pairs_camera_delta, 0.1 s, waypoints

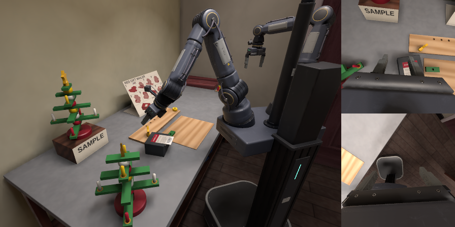R 574 -331 1253, 1 89 45, 96 -14 24, 110. L -114 30 886, -53 58 62, 47 -40 78, 53. Base. Camera 656, -1 -89 -45

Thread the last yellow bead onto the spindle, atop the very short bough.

R: position x=+0 y=+0 z=+0 rotation rx=+0.0 ry=+0.0 rz=+0.1 | L: position x=+9 y=-22 z=+81 rotation rx=+0.7 ry=+10.1 rz=+5.8 | base forward=+0 left=+0 turn_left=+0.0
